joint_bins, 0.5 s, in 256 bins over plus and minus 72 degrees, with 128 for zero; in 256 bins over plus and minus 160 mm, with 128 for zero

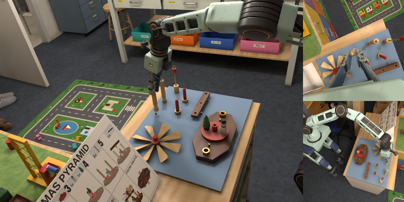R joints -29 67 -50 60 -127 -56 -17, 749 75 150, 27 1 -96, -2 -100 -1, 18. Torso joints 338. Camera 165 797 788, 52 -61 -60, -82 -55 -14

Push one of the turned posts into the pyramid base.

102 101 127 181 128 147 108 0 128
